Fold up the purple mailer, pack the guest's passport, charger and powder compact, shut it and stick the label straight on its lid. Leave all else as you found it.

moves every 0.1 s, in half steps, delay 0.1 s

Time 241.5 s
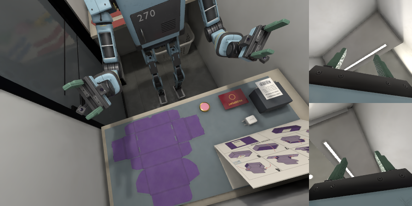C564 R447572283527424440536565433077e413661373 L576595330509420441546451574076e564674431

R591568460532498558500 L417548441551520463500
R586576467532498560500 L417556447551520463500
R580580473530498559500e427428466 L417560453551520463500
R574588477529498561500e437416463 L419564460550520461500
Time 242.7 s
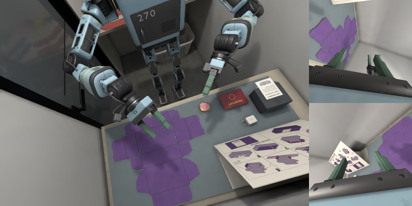C564 R486633275559546434425562476077e390621355 L529642312457539419481408466076e597643418

R472586537527474563500 L460570528547522457500
R464582540528470559500 L466564535547522457500
R459578545531468556500e526474488 L473562541548524455500
R451572548534468554500 L478556545548524455500
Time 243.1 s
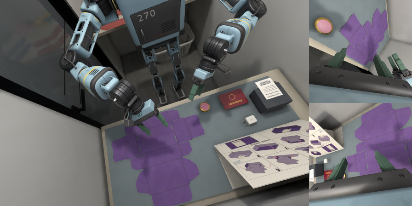C564 R477654284538584460409525466077e394612352 L520658319467581451443442442076e589631403

R446564551537466551500 L484550552550526456500
R441560558540464548500 L489544555550526456500
R444548556540466542500 L494534553544524458500e444458455
R465528534527478525500 L496518535528514474500e466466471
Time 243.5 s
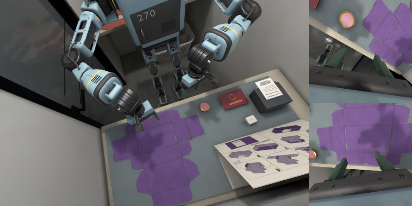C564 R465667296510599493415505447077e400611350 L518668331491599488420485441076e577623392

R488508511
R499500502
L502498501500500500500
hold
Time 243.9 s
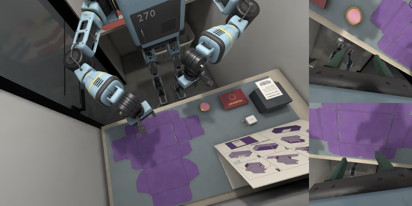C564 R463668297507600498417504445077e402611350 L518668332495600493419491442076e575621390

hold
B506503494
B517508484
B530514473
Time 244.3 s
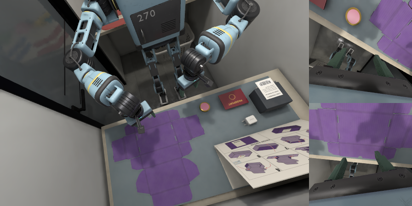C564 R461667296507600497416504446077e402611349 L517668330495600492417491444076e576621386

B541519463
B549522456
B554524451
L498500499 B557525448
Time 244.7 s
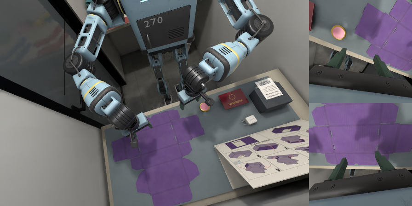C564 R457668283506600497410504456077e403611344 L516669311494600493412491453076e580621365

B556525448
B553523452
B547521458
B538517465
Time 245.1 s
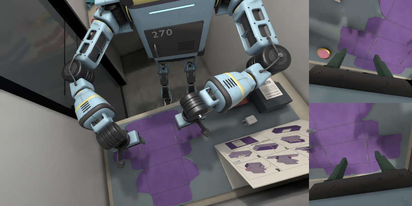C564 R448668267506600496405504470077e403611336 L510669285493600495406491467076e582621329

B526512475
B514507486
hold
hold
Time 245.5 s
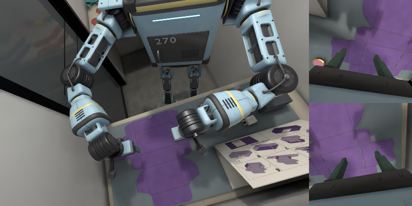C564 R443668260506600496403504476077e403611331 L507669275492600495404491473076e580621311

hold
hold
hold
hold
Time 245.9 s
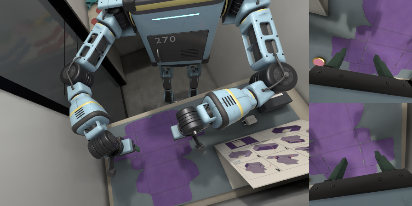C564 R443668261506600496403504476077e403611331 L506668276492600495404491473076e580621311

hold
hold
R497540480502498501500 L502536482503500499500
R494578457506498500500 L503570463503502497500
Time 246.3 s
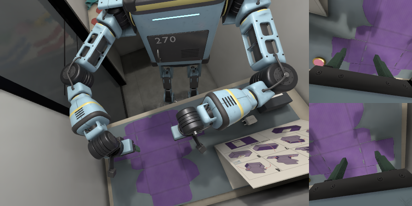C564 R443668261506600495403504476077e403611331 L507669275492600495404491473076e580621311

R495590456508498501500 L504578459505502498500
R494572457506498502500 L503562463503502497500
R494556468504498501500 L503550473
R496534486 L500528487
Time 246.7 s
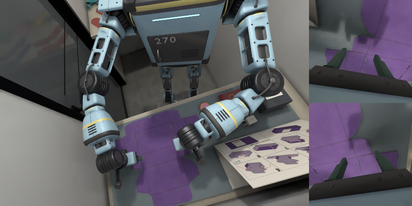C564 R442685251505600501403505474077e418618325 L507685267495600499404495474076e574626312

hold
L499500502500500500500
R500500500
R502508501 L498508499
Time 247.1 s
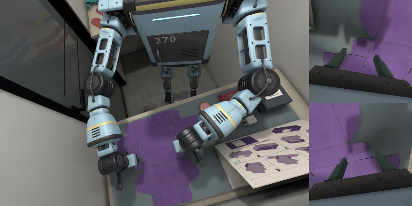C564 R442688250505600502404505474077e424619324 L508687266495600499404495474076e573627312

R504528499 L493530495
R504544499 L491546497
R504540501 L492540497
R503522499 L496522499
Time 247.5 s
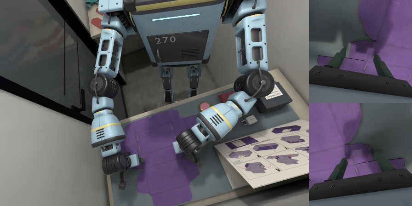C564 R443695250505600502404505474077e427623324 L506694265495600499404495474076e569631313

R502514501 L498514499
R502512501 L500510500
L500506500
hold
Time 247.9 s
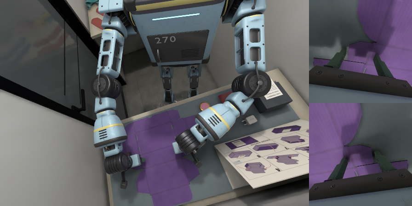C564 R443697250505600501404505474077e429624324 L506696265495600498403495474076e568631314

hold
R506506502 L494506498
R512504502 L491504497
R516504503 L486504497
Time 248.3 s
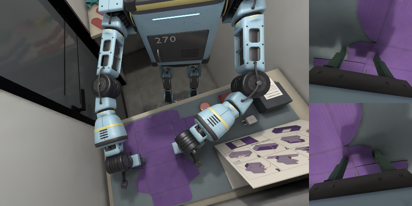C564 R443697251503600501403503474077e429624324 L506696265497600499404497474077e567631314

R516502503 L484502497
hold
hold
R506498500 L492498497
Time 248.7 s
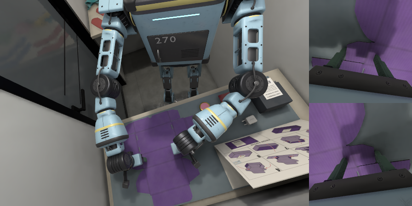C564 R444697251504600501403504474077e428624324 L505696265497600499404497474077e566631314

R506494500 L492494497
R506490500499500496500 L492488497498500506500
R508486501500500494500 L492484499498500506500e510490495
R509484503 L494484500498500506500e508488496
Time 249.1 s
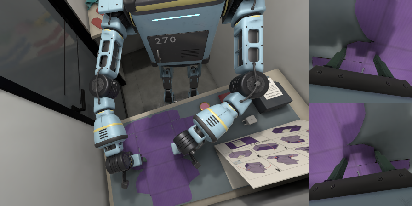C564 R444695251505600501403505474077e427624324 L504695265496600498404495474077e566631313

R509484503 L491484501e507492498
R512482502502498494500 L490480499500502506500
R514484503 L487482500500502506500
R518478502502500494500 L484476497498500506500
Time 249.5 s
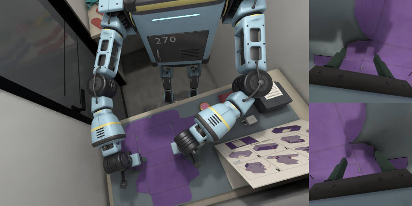C564 R445691251507600502404507474077e425622324 L504691265493600498404493474077e568629313

R518478504503500492500 L484476498498500506500
R506494502501500496500 L496492501
R492512497500500500500 L509510503500500500500
R486528497499500504500 L515528505501500496500
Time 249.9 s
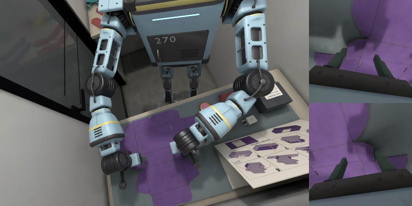C564 R445690251508600502404508474077e425621324 L503689265492600497404492474076e569628312

R486536497498500506500 L514536503502500494500
R494532500 L506532502
R504518499499500502496 L496518499501500498496
R506504500500500500500 L494504500499500502500
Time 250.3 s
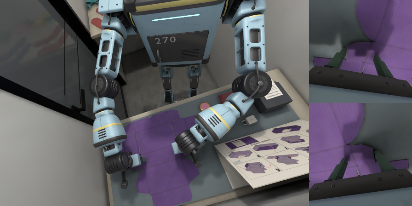C564 R444696251505600501404505474073e427624324 L505695265495600498404495474074e568631313

R506496502501500496493e500492500 L494494500499500504492
R509486503503500492500 L492484499498500506500
R516480503502500488491 L485476499498502512491
R518476504503500484500 L484474498497502516500
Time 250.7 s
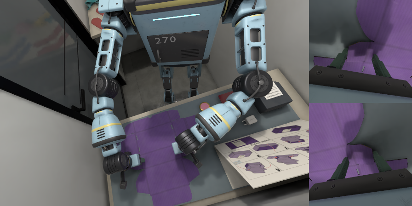C564 R443692251508600502404508475059e426622324 L506692265492600498404492474060e570630313

R526476505505498480491 L475474498495500520490
R528478506506498477500 L473474497495500521500
R531482507506498477491 L468480495494502523491
R524480504506500477500 L474478491494500523500
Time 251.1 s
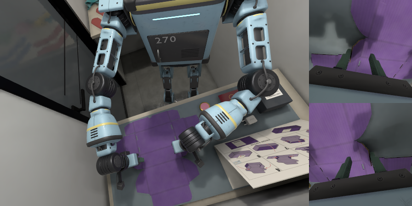C564 R447688252520598505406520474044e425621324 L502687264481598495405481475043e573630313

R526478505506500477493 L476478491493500525494e520502503
R531486509506500477500 L473486493493500525500
R533496510505500479500 L469496493495500521500
R535508510505500485500 L464508494497500516500
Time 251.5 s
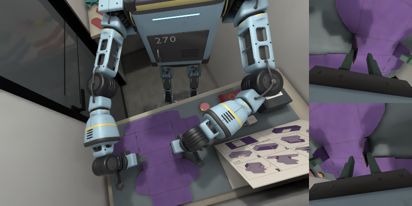C564 R453684253536593509410537475036e426621324 L496684263464593490410463476036e577631314

R537514509503500492500 L461514490
R535522510 L465522492499500504500
R529530508 L470530494
R519536507 L480534495
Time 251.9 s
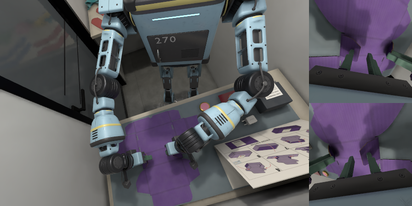C564 R461689255540591511412542476036e428625324 L488688260459591489412458477036e570634315

R511534504 L488534498
R504522501 L494522498
R500506500 L498506499
R496488499 L504490499503500499500
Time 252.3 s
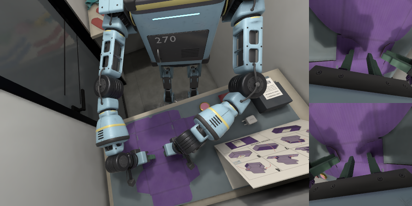C564 R463693256540591511412541476035e430626324 L486692260459591488412458477036e567636316

R492470497501500503507 L508470501502500494506
R485454495497500509500 L516454503501500490500
R480450495495500515511e464468500 L520450505503500484510
R474452495495500521500 L525454507505500479500
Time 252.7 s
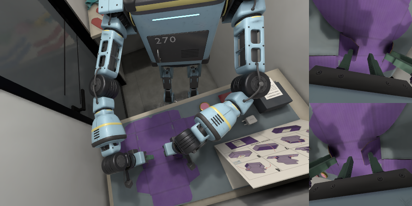C564 R460685255534594509410535475052e424622325 L489683261466594490410465476052e569631313

R469456497496500524506 L527458514506500477506
R462478525495500520500 L519478541507500481500e511476493
R456506557497500514500 L511504570505500487500
R450520576499500510506 L506518589504500489506
